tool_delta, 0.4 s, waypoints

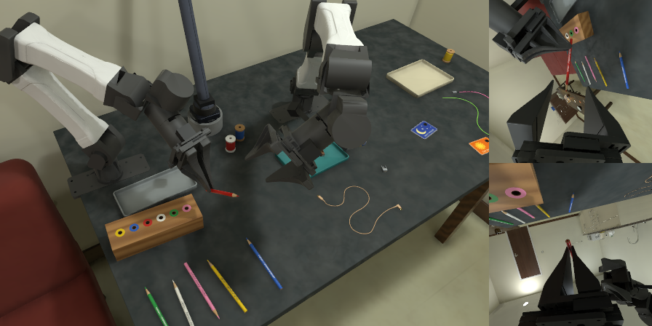R -56 613 492, 62 43 -65, 74 -6 66, 6. L 47 532 477, -74 62 -28, 68 68 -29, 58. Camera 1507, 2 74 67, 100 -3 0

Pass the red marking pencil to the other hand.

R495499499502495500494 L497491524510498506500
